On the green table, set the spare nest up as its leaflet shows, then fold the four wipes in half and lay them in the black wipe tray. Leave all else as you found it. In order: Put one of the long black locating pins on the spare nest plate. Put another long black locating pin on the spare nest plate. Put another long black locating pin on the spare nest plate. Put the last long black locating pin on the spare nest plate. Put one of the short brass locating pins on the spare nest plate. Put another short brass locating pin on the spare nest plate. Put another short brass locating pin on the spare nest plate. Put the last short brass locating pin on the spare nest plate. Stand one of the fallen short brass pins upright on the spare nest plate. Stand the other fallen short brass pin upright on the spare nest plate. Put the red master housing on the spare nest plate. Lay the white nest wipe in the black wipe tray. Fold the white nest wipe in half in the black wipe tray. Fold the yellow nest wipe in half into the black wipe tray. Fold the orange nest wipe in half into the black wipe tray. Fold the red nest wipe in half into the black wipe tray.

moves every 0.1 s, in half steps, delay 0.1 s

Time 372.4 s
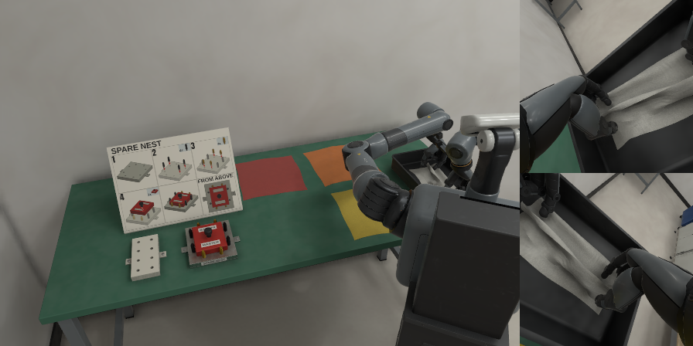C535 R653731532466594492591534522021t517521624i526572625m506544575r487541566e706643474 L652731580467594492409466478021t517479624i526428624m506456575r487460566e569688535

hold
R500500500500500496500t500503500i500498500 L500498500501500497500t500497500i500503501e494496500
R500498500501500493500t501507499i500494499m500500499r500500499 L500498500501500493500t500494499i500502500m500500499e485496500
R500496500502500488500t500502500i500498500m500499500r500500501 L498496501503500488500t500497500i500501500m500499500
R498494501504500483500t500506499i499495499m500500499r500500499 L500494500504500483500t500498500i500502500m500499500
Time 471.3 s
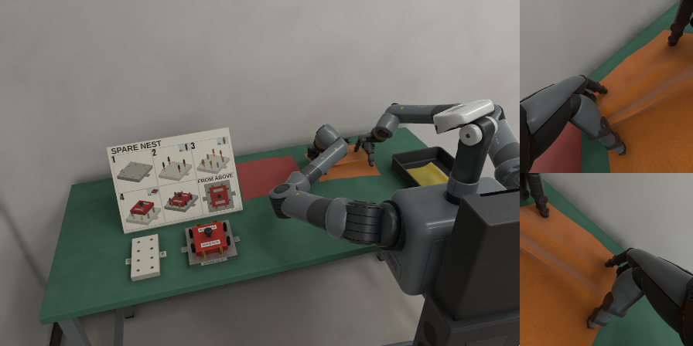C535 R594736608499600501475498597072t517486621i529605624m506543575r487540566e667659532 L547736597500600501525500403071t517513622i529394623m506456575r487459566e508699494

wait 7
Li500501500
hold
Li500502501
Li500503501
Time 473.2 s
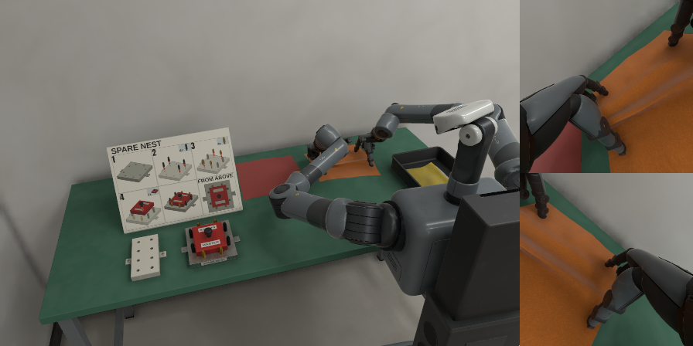C535 R594735608499600501475499597071t517487622i529605624m506543575r487540566e667659532 L547735597500600501525501403068t517513622i528400625m506456575r487459566e508699494

Li499507502
Li499507501
L502504499498500501500
L502504499501500502500
R500500500504500500500 Li500503501
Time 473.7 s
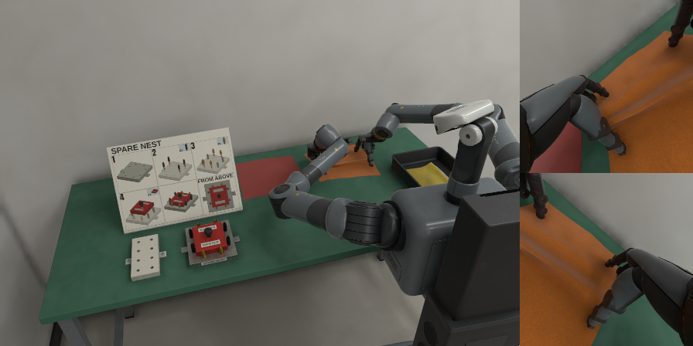C535 R594735608499600501475499597071t517487622i529605624m506543575r487540566e667659532 L547735598500600502525502403066t517513622i528405626m506456575r487459566e508699494

R500498500507500501500t501501500 L499500498504500500500
R499498498508500503500 L499498498507500501500
R501498497510500502500 L499498498508500503500i500500499
R501496497510500502500 L501498497510500504500i501491498
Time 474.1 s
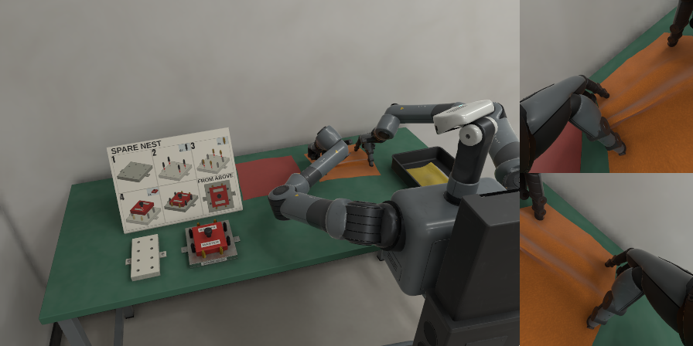C535 R594735607498600505475495597071t517487622i529605624m506543575r487540566e668657531 L547735597499600505525505403065t517513622i528407627m506456575r487459566e507700493

R500496500510500502500 L501498497510500502500i501488497
R500498500510500502500 L499498498510500502500e489498489
R499500498508500503500 L499500498508500503500
R501500497505500502500 L500500496505500502500
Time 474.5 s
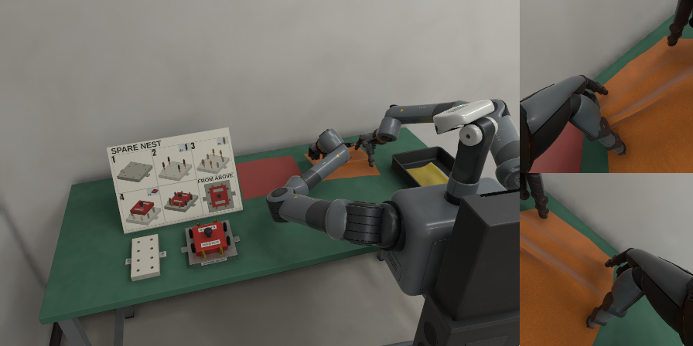C535 R594734607497599513475487596071t517487621i529605624m506543575r487540566e669654530 L547734597497599513525513404070t517513622i529396624m506456575r487459566e505700491

R501502497 L500502494i500499500
R500502496t500501500 L500502494t500502499
R500502496t500501500 L501504493
R502504495 L502504490
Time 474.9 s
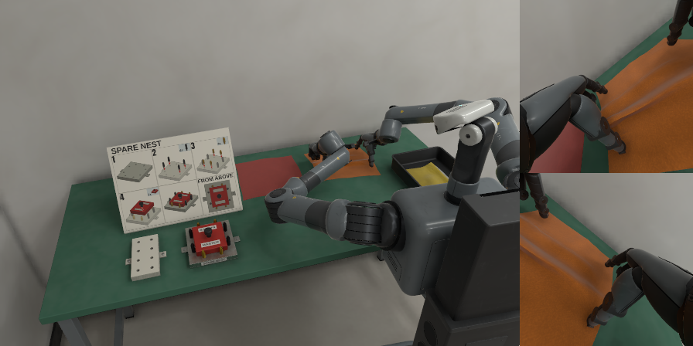C535 R594734606496599514475485596069t517489622i529605624m506544575r487540566e669653530 L547734596496599514525514404070t517511622i529394624m506456575r487459566e504700490

R501504493 L502502490
R501504493 L502502490t500504499
R503504492t501500500 L503502488
R503504492t501501500 L503502488t500504498
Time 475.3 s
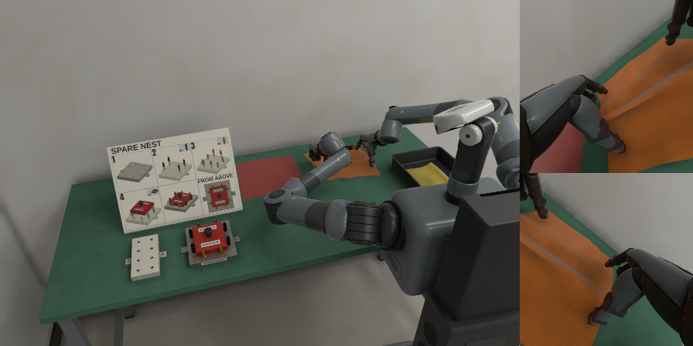C535 R594733605496599514475485596067t517491622i529605624m506543575r487540566e670653530 L548734594496599514525514404069t517511622i529394624m506456575r487459566e503700489

R502504490 L503502488t500504498
R502504490 L503502488
R501504491t501497499 L503502488
R502504490 L501502487t500501500
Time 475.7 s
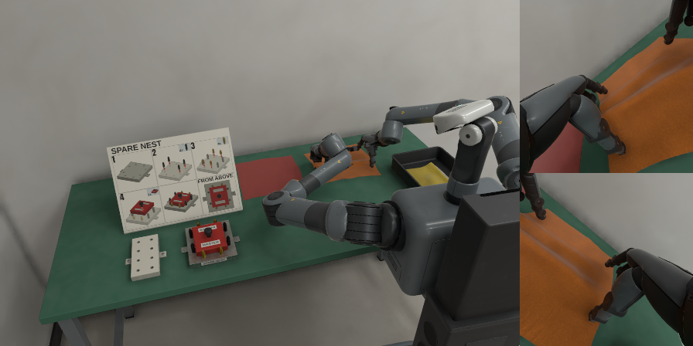C535 R595733604496599514475485596063t517495623i529605624m506543575r487540566e671652529 L549734591496599514525514404071t517513621i529394624m506456575r487459566e502701488

R502504488 L503502486t500500501
R502504490t501497500 L503502488t500499500
R502504490 L503502488t500499500
R502504490 L503504488
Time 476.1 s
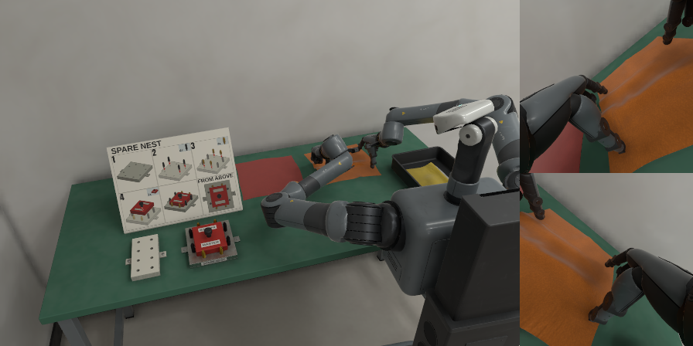C535 R595733602496599514475485596063t518495623i529605624m506544575r487540566e671651529 L549734589496599514525514404068t517510623i529394624m506456575r487459566e501701486

R501506491t501496499 L503504488
R501506493 L502504488t501503499
R501506493 L502504490
R501506491t501495499 L502504490
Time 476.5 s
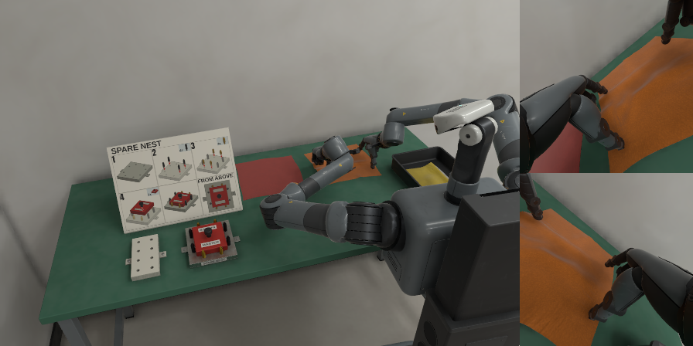C535 R595733601496599514475485596061t518497623i529605624m506543575r487540566e672650529 L550734586496599514525514404065t517506623i529394624m506456575r487459566e500702485

R501506491 L502504490
R501506493 L502504490
R501506493 Lt500504499
L502504495t501502499
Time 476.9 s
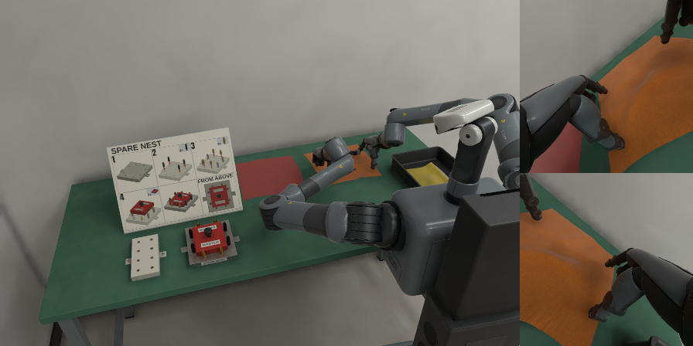C535 R596733599496599514475485596060t519498623i529605624m506543575r487540566e673649528 L550734584496599514525514404064t518506623i529394624m506456575r487459566e500702484

R500506496 Lt501502500
Rt500495500 L501504497
hold
Rt500494499
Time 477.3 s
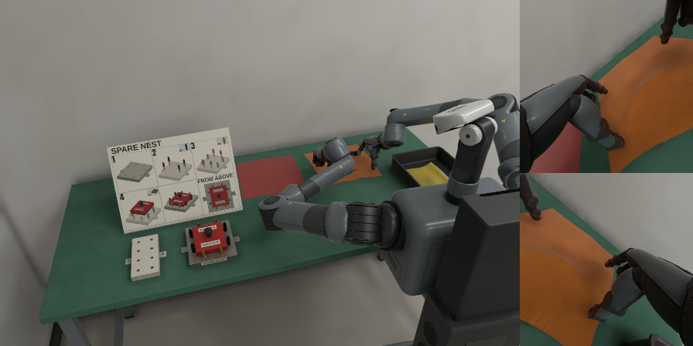C535 R596733599496599514475485596060t519498623i529605624m506543575r487540566e673649528 L550734584496599514525514404063t518505623i529394624m506456575r487459566e500702484

R501506497 Lt500504499
hold
Rt499494498
hold
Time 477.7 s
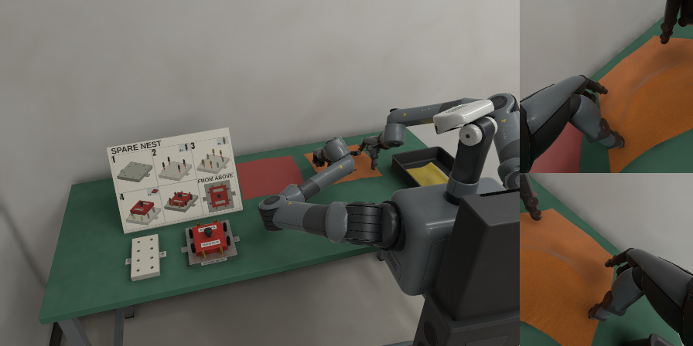C535 R596733599496599514475485596061t519497624i529605624m506543575r487540566e673649528 L550734584496599514525514404063t518504623i529394624m506456575r487459566e500702484

hold
Rt499502502i500498500 Lt500497502i500502501
Rt498511501i499493501 Lt499489501i499507501
R501504497t499513501i499489501 L499502498t499488500i499511501
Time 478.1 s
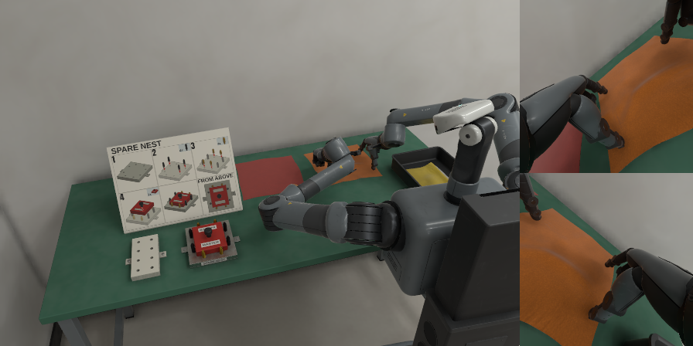C535 R596733599496599514475485596059t518498624i529603624m506543575r487540566e673649528 L550733584496599514525514404061t518503624i529396624m506456575r487459566e500702484

Rt499509499i499486500 L498504501t499492499i499512500
Rt500508499i499488500 Lt500493499i499512500
Rt500504500i499489500 Lt500496500i499512500
Rt500505500i500494500 Lt500494500i500503500
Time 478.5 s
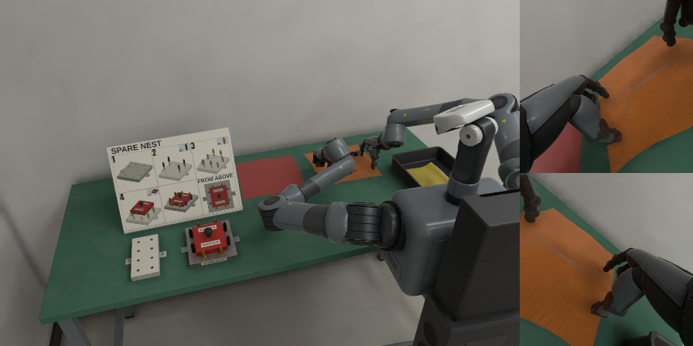C535 R596733598496599514475486596043t517507623i527587625m506543575r487540566e673649528 L550734583496599514525514404045t517495624i527412625m506456575r487459566e500702484

Rt500505500i500497500 Lt500488500i499507500m500500498r500500498
Rt500512500i500494500m500500498r500500498 Lt500497500i500502500m500499500r500501500
Rt500503500i500499500m500501500r500500501 Lt500496500i499507500m500500499
Rt500505500i499493500m500500499r500500499 Lt500502500i500499500m500500501r500500501
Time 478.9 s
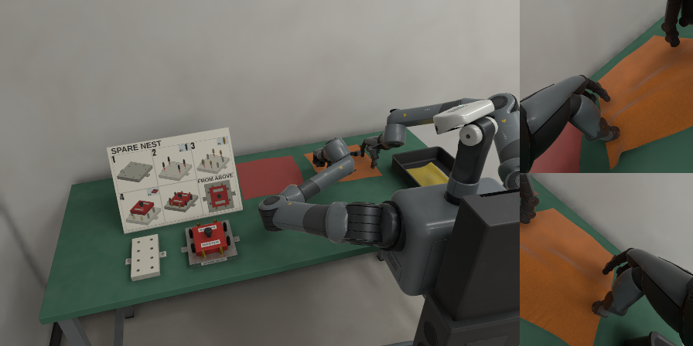C535 R596734598496599514475486596037t517509623i527582625m506544575r487540566e673649528 L550734583496599514525514404034t517488624i527418625m506456574r487460565e500702484

R499500503t500498500i500502500m500500501r500500501 L501500502t500502500i500499500
R499498503 L500496500
R501494502t500498500 L500494500t500502500
R500490500 L500492500t500501500
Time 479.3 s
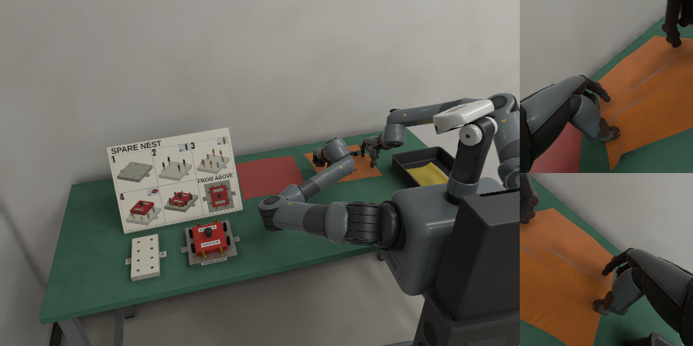C535 R596733599496599514475485596035t517511624i527580625m506544575r487540566e673649528 L550734583496599514525514404036t517489624i527418625m506456575r487460566e500702484

R499490498 L502488499
R500490500 L500488500
R500488500 L499488503
R499488503t500501500 L499488503
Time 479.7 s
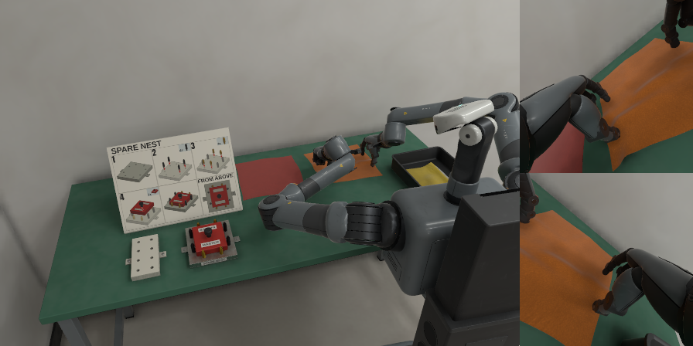C535 R596731599496599514475485596037t517510624i527582625m506544575r487540567e673648528 L550731584496599514525515404037t517490624i527418625m506456575r487460566e499701484

R499492503497500499500 L500492504497500499500
R498496505496500500500 L499494509495500498500
R499498507496500500500 L497496512495500498500
R499500509495500498500 L497500512495500498500
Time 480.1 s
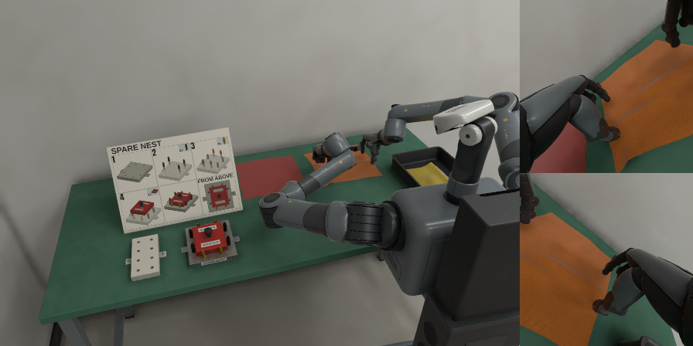C535 R595730599496599512475487596036t517511624i527582625m506544575r487540567e673649528 L550729585497599512525512404037t517490624i527418625m506456575r487460566e500700486

R498500510495500498500 L497500514495500498500
R498500510495500498500 L497500514496500500500
R497500508495500498500 L497500512496500500500
R499500507496500500500 L497500512495500498500e505488511
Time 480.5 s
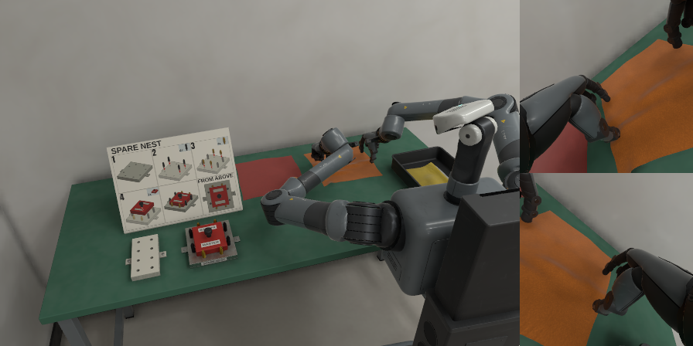C535 R595730601498600509475491596036t517511624i527582625m506544575r487540567e672650529 L549729588498600508525509404037t517490624i527418625m506456575r487460566e502699488

R499500509496500500500 L497498512495500498500
R498500510495500498500 L497500512495500498500
R497500508495500498500 L497502512495500498500
R499502507496500500500 L497502512496500500500
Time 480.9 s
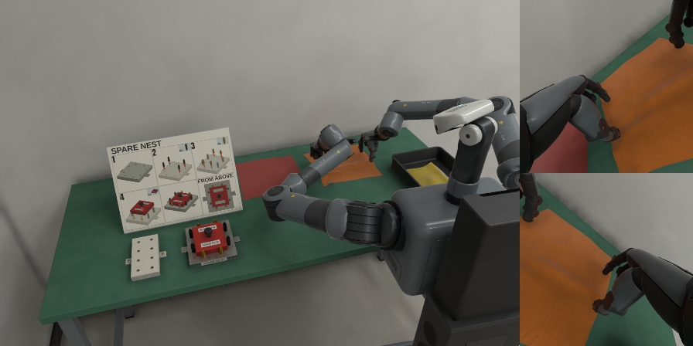C535 R595730603499600505475495597036t517511624i527582625m506544575r487540567e671652529 L549730590499600504525504403037t517490624i527418625m506456575r487460566e503697490

R498506505496500500500 L497504508496500500500
R500508504 L500508504
R499510503 L500510504
R500512500500500500500 L501512502
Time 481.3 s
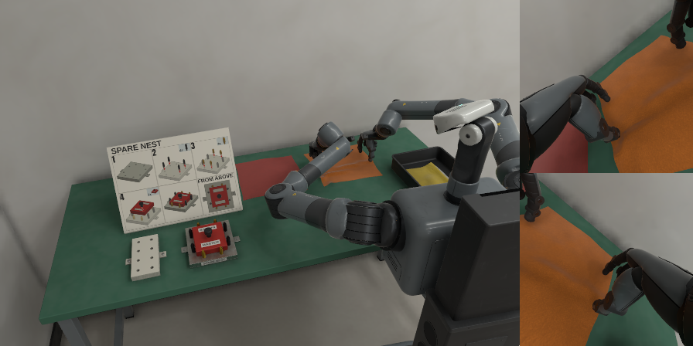C535 R594731604499600501475498597036t517511624i527582625m506544575r487540567e670654530 L548731592500600501525501403037t517490624i527418625m506456575r487460566e505697492

R500512500 L500512500
R500512500 L499512498
R502510499 L499512498
R502508499 L500510500
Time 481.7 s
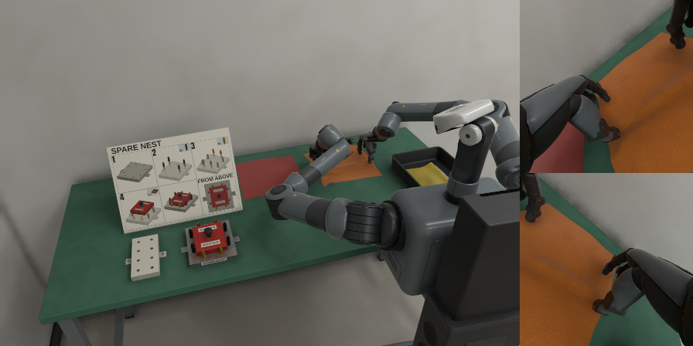C535 R594734604499600501475499597036t517511624i527582625m506544575r487540567e669656531 L548734592500600501525501403037t517490624i527418625m506456575r487460566e505699492

R500506500 L500508500
R500506500
R500504500 L500504500
Lt500499500
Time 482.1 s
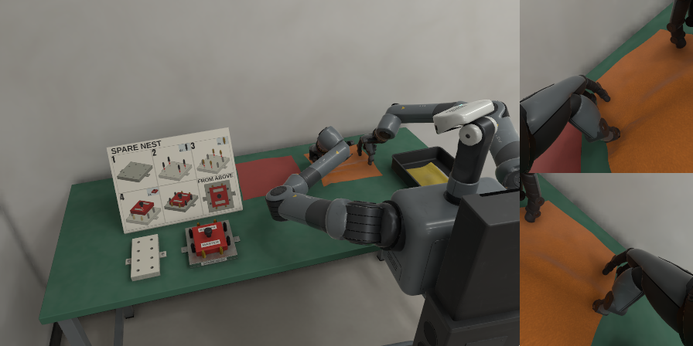C535 R594735604499600501475499597036t517511624i527582625m506544575r487540567e669656531 L548735592500600501525501403037t517490624i527418625m506456575r487460566e505699492

R500504500
Rt500499500
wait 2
R500500500 L500498500
R500496500 L500494500
R500494500 L500492500
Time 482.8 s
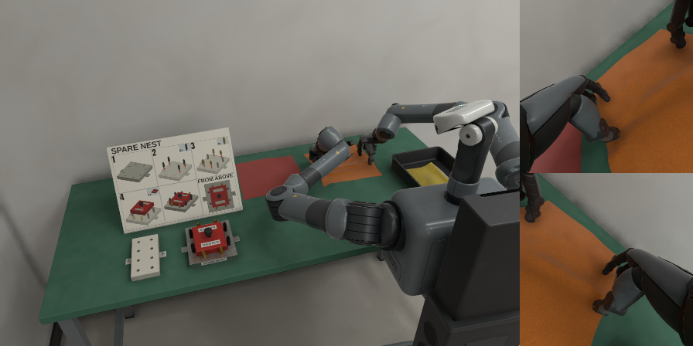C535 R594735604500600501475499597036t517511623i527582625m506544575r487540567e669656531 L548735592500600501525501403036t517490624i527418625m506456575r487460566e505699492

R500490500 L500492500
R500492500 L499492503
R499494503 L498494505
R500496504 L499496507
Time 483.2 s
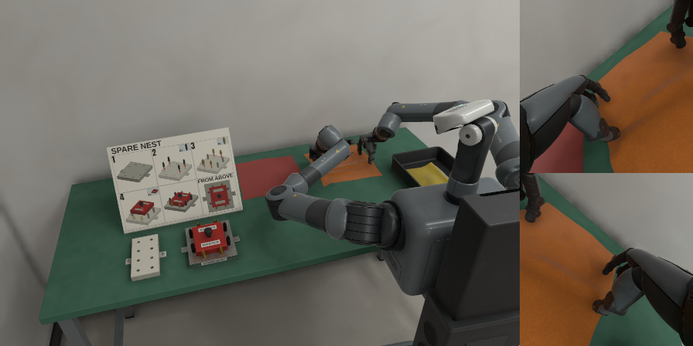C535 R594733604499600501475498597036t517510623i527582625m506544575r487540567e669656531 L548733593500600501525501403036t517489624i527418625m506456575r487460566e505698492

R498498505 L499498507
R498500505 L499500507
R500502504 L499500507
R500502504 L499502507
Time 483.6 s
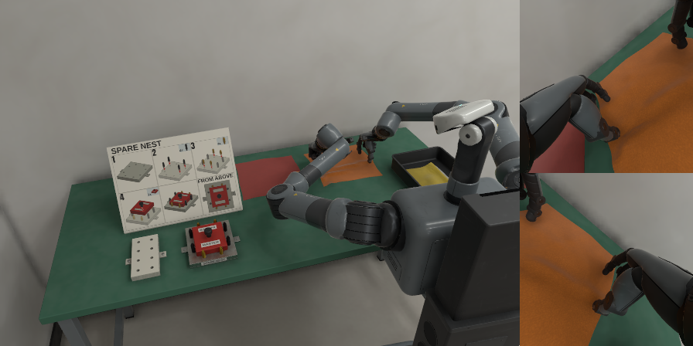C535 R594733606500600501475499597036t517510623i527582625m506544575r487540567e668657531 L547733594500600501525501403036t517489624i527418625m506456575r487460566e506698493

R499504503 L500504504
R498506501 L499506503
R500506500 L498508501
R500506500 L500508500
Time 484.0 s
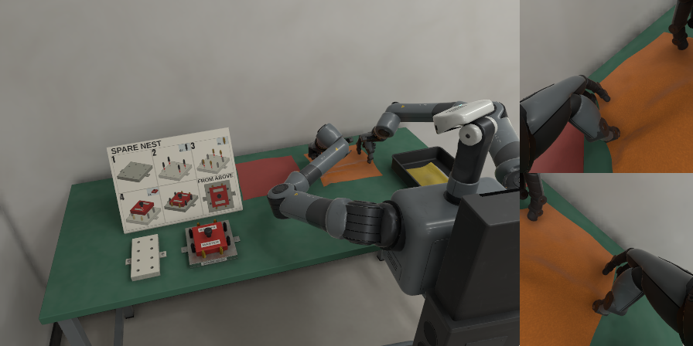C535 R594734606499600501475499597036t517510623i527582625m506544575r487540567e668657531 L547734595500600501525501403036t517489624i527418625m506456575r487460566e507698493

R500508500 L500508500
hold
hold
Rt500503500i500497500 Lt500499500i500503500
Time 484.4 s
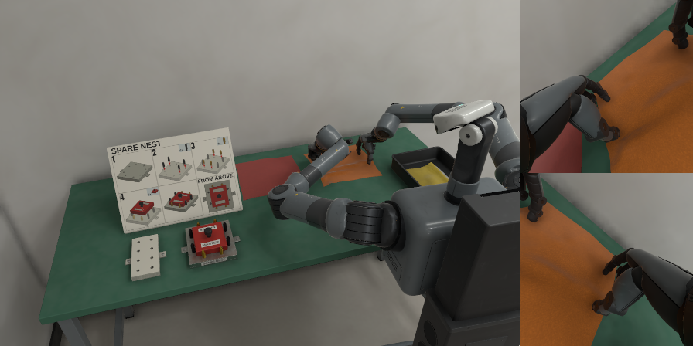C535 R594735606499600501475498597036t517510623i527582625m506544575r487540567e668658531 L547735595500600501525501403036t517489624i527418625m506456575r487460566e507699493

Rt500508500i499492500 Lt500493500i499508500
Rt500512500i499488500 Lt500489500i499512500
Ri499488500 Li499512500
Rt500510500i499495500 Lt500490500i499505500
Rt500510500i499496500 Lt500495500i500502500
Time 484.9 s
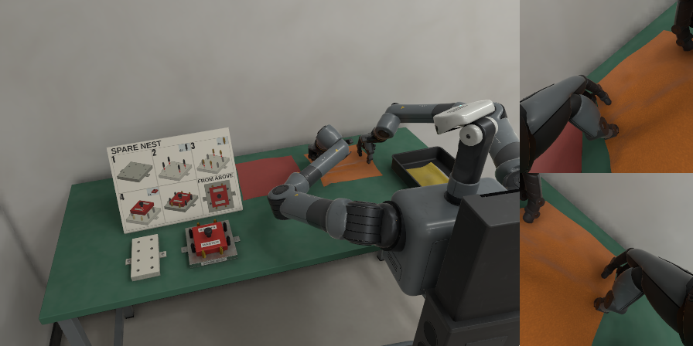C535 R594735606499600501475499597023t516517624i526569625m506544575r487540567e668658531 L547735595500600501525501403023t516482624i526430625m506456575r487460566e507699493

Rt501503499i500496499 Lt501496499i500505499m500500499
Rt501500500i500498500 Lt501492498i499510498m500500497r500500497
Rt501505499i500496499 Lt501491498i499511497
Rt500503500i500501500 Lm500500497r500500497
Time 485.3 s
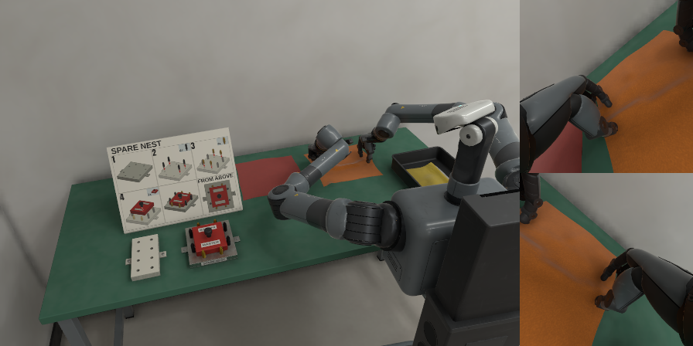C535 R594735606499600501475499597020t517518624i525566625m506544575r487540567e668658531 L547735595500600501525501403015t517477623i525437624m506456573r487460565e507699493

Rt500506500 Lt501494499i500505499m500500497r500500497
Rt500503499i500500501 Lt500496500m500500497r500500497
Rt501507499i500495499m500500499r500500499 Lt500497500i500502500m500500497r500500497
Rt501506499i500498499m500500499r500500499 Lt499503501i500493502m500500505r500500505
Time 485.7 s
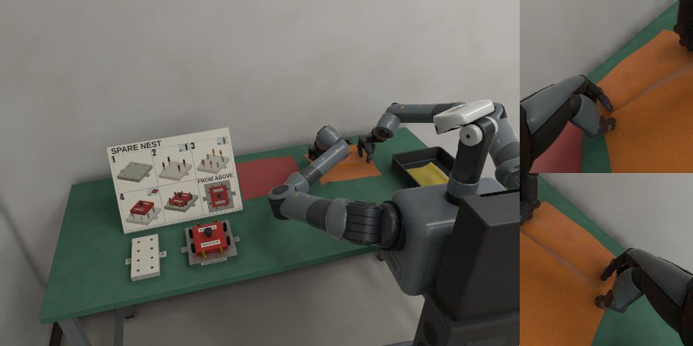C535 R594735606499600501475499597020t516519624i525566625m506544575r487540567e668658531 L547735595500600501525501403005t518471622i524443622m506456570r487460562e507699493

Rt501510499i500495499m500500498r500500498 Lt499504502i501490503
Rt501503500i500500501m500500501r500500501 Lt499505501
Rt501506499i500496499m500500499r500500499 Lt499504501
Rt500503500i500505501m500500501r500500502 Lt499504501i500497500
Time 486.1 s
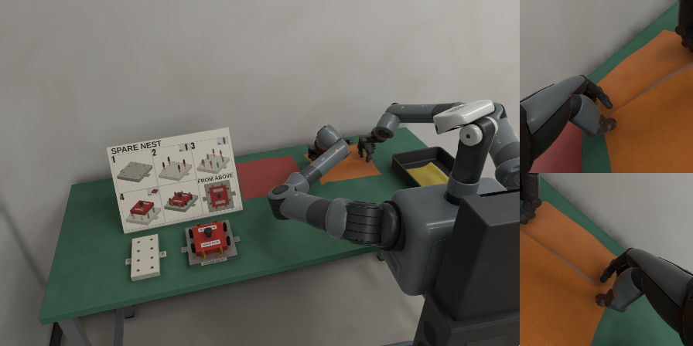C535 R594735606499600501475499597013t517523623i525562624m506544573r487540565e668658531 L547735595500600501525501403010t517472623i525436625m506456574r487460566e507699493

R500500500500500500500m500500501r500500501 Lt500503501
Rt500503500
Rt500503500 L500502500
L500502500
